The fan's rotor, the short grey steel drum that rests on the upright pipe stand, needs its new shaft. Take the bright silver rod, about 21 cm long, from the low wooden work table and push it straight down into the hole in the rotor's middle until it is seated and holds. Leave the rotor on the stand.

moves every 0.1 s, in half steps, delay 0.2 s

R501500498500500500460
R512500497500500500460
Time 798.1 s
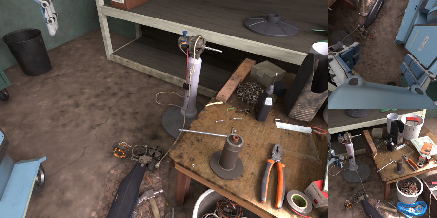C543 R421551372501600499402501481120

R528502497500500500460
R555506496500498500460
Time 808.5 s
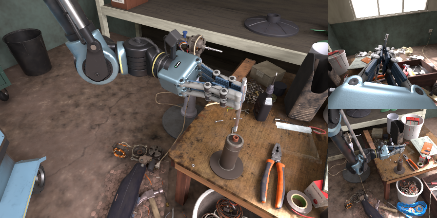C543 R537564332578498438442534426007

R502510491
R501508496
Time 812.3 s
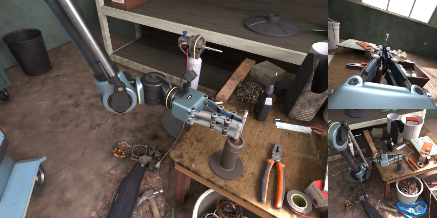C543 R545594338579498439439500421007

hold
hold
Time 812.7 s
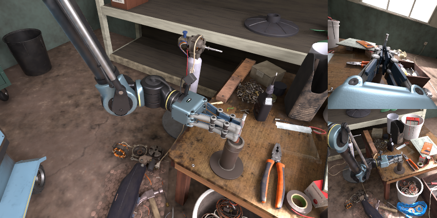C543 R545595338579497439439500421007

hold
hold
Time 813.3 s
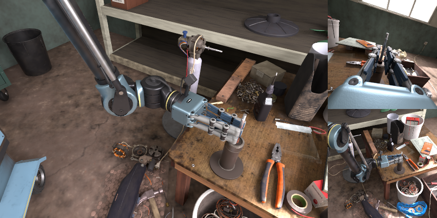C543 R545596338579498439439500421020

R512430491
R521420484502500501500
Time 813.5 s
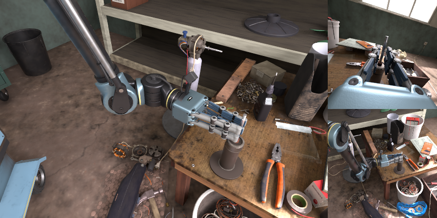C543 R546593338579498439439500421020

R525422479
R525438479
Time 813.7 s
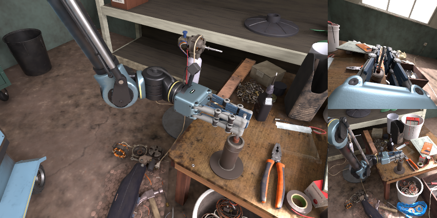C543 R547585337579498438438500421020

R521458484500498500500
R514478490
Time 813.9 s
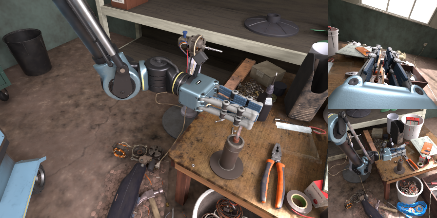C543 R550578334579500438438500421020

R507492494500500500500
hold
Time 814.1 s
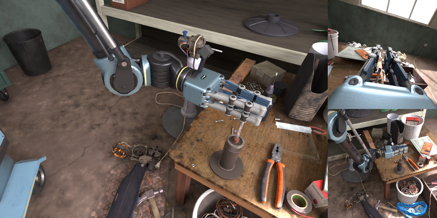C543 R552574333579500439439500421020

hold
R499500498500500500480
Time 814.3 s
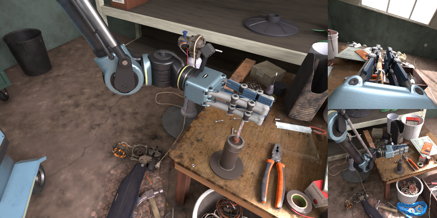C543 R552574333579500439439500421020

hold
hold
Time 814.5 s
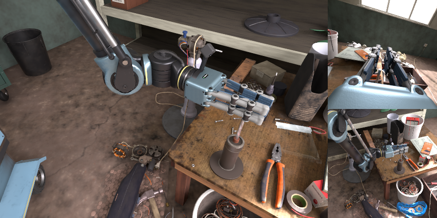C543 R552574333579500439439500421020

hold
hold
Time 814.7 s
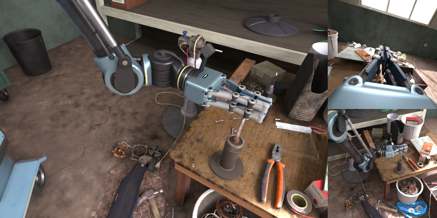C543 R552574333579500439439500421000

R502508499
R502516499
R500518500
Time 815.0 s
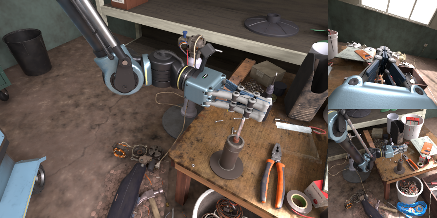C543 R552574333579500439439500421000

R499516498
R499522498
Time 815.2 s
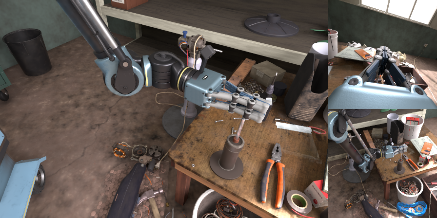C543 R552575333579500439439500421000

R501526498
hold
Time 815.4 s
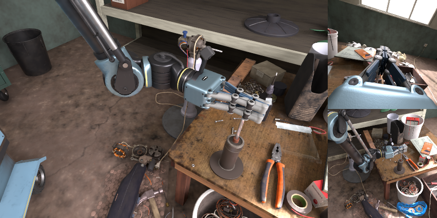C543 R552575333579500439439500421000

hold
hold
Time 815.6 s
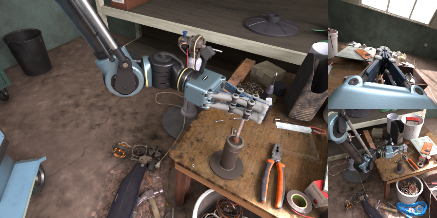C543 R552575333579500439439500421000

R499518498
R499510498
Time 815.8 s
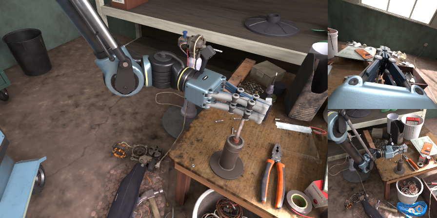C543 R552575333579501439439500421000

R499500498
R499494498
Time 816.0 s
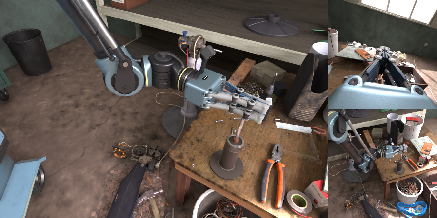C543 R552575333579501439439500421000

hold
hold
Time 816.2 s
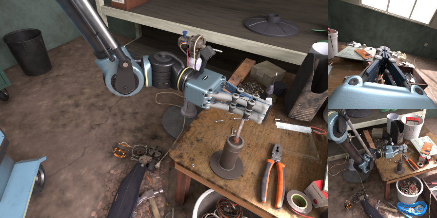C543 R552575333579500439439500421000

R502498499
hold
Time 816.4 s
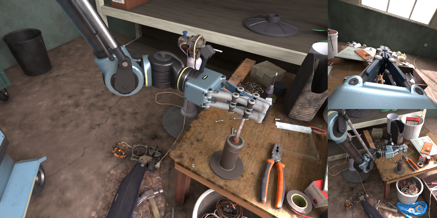C543 R552574333579500439439500421000

hold
R499500498500500500522
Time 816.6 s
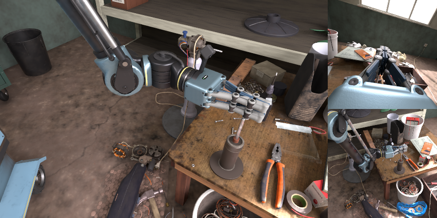C543 R552574333579500439439500421000

hold
hold
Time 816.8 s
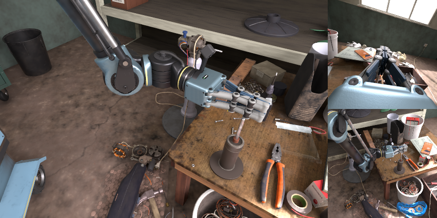C543 R552574333579500439439500421000

hold
R498504501
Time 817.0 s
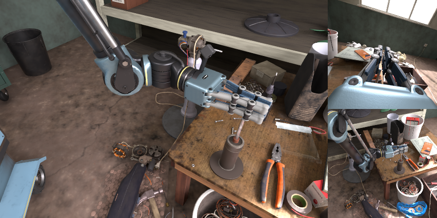C543 R552574333579500439439500421020

R495510503
R490522509
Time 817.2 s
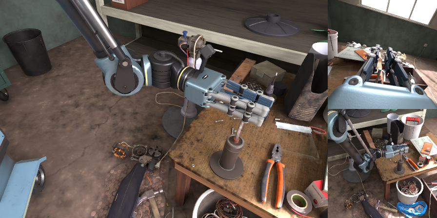C543 R552574333579500439439500421022

R485536512
R479544516
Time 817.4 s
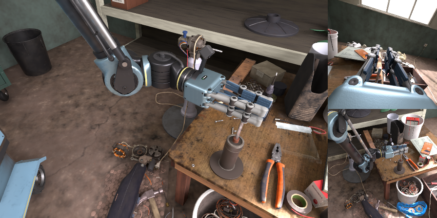C543 R552575333579500439439500421022

R479544516
R483536513
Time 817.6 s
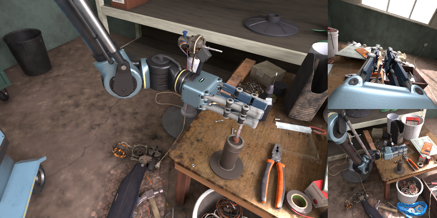C543 R551577334579500439439500421022

R489526507
R495514503
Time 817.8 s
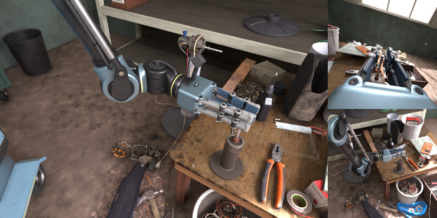C543 R548582336579499439439500421022

R498506501
hold
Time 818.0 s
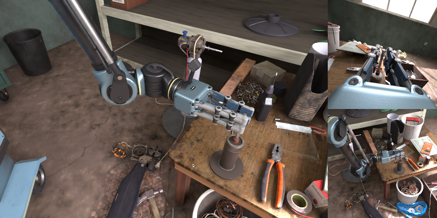C543 R546586337579499439439500421022

hold
R499500498500500500478
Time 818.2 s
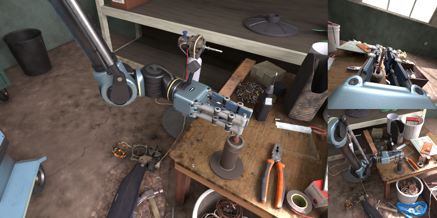C543 R546586337579500439439500421022

hold
hold
hold
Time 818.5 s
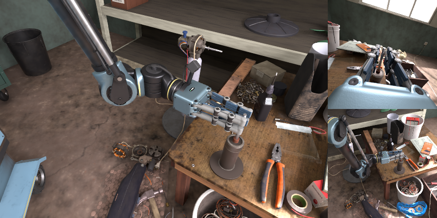C543 R546586337579500439439500421022

hold
hold
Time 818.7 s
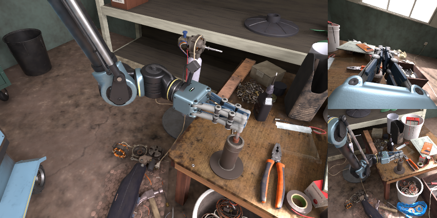C543 R546586337579499439439500421007

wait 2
R502496499
R502492499
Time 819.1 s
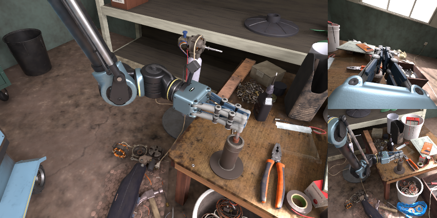C543 R546586337579499439439500421007

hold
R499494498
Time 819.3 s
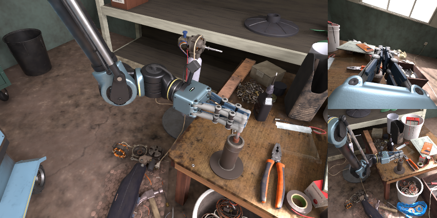C543 R546586337579500439439500421007

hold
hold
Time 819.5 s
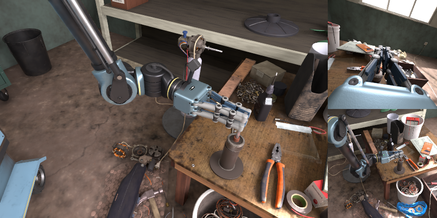C543 R546586337579500439439500421007

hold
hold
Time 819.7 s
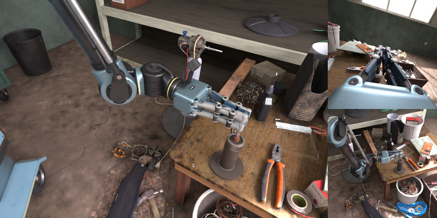C543 R546585337579500439439500421008

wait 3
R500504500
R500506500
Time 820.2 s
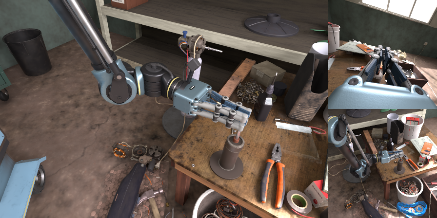C543 R546585337579499439439500421009

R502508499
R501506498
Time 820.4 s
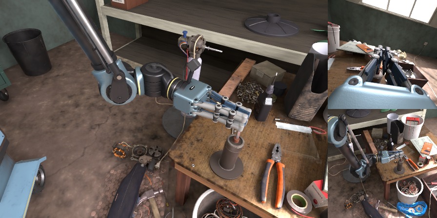C543 R546585337579499439439500421009

hold
hold
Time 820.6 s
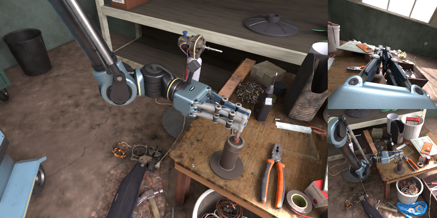C543 R546586337579499439439500421007

R499504498501500502540
R499504498501500502540
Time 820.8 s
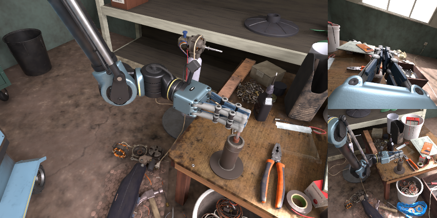C543 R546586337579499439439500421007

R502502499500500500540
R502500499502500499540
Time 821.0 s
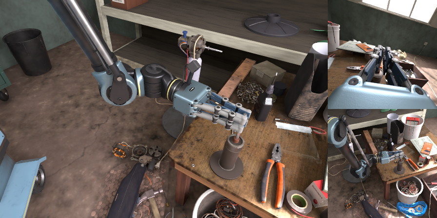C543 R546587337579500439439499421020

R500500500502500499524
hold
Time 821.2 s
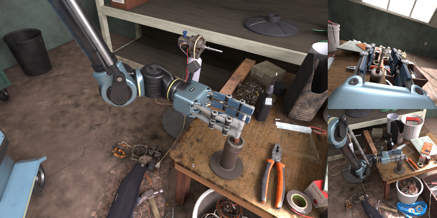C543 R546587337579500439439500421053

hold
hold
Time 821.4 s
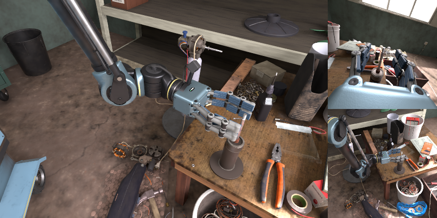C543 R546587337579500439439500421072

R496498501
R487494507
R476482519
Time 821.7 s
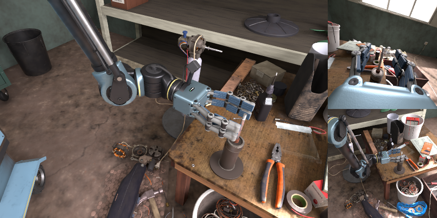C543 R546587337579500439439500421072

R463466531
R454448537
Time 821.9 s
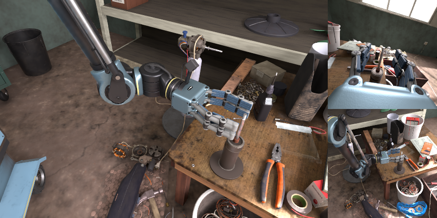C543 R544586338579500439439500421072

R452432537
R457426532
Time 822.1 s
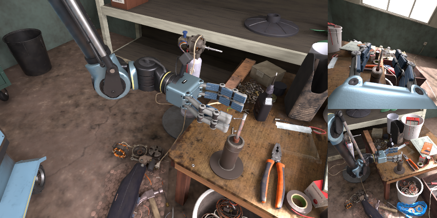C543 R540582342579500439439500421072

R466432528
R475446517
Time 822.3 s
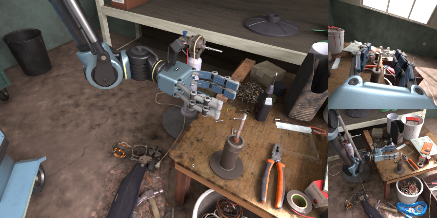C543 R535575346579500439439500421072

R484462510
R493478506
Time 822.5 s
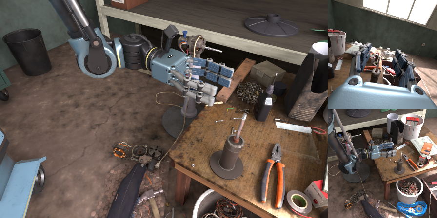C543 R532568348579500439439500421072

R499492502
hold
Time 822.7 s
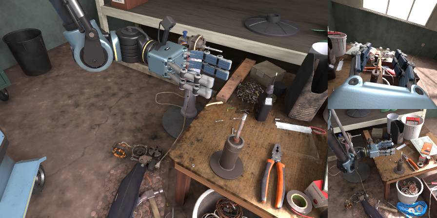C543 R531565349579500439439500421072

hold
hold
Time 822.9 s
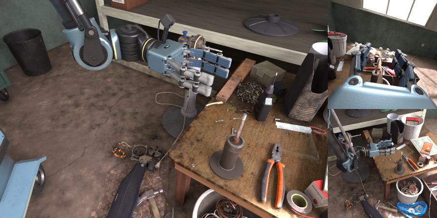C543 R530564350579500439439500421072

R511500489500500500460
R524502479500500500460
R544506464500500500460
